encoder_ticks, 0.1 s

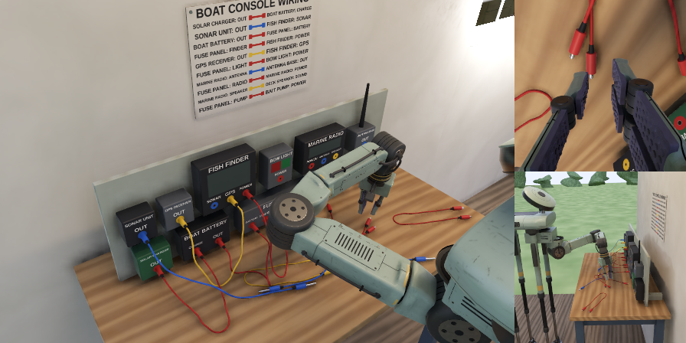R joints -33 101 79 119 -95 -86 -25, 628 -229 79, 17 -14 -98, 89 46 9, 22. Torso joints 610. Base. Camera 52 596 853, 67 -48 -56, -58 -82 1
1675,3194,2943,3405,963,1069,1765,22,610,0,0,2048

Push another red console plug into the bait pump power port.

1686,3180,2959,3406,978,1079,1790,22,611,0,0,2048
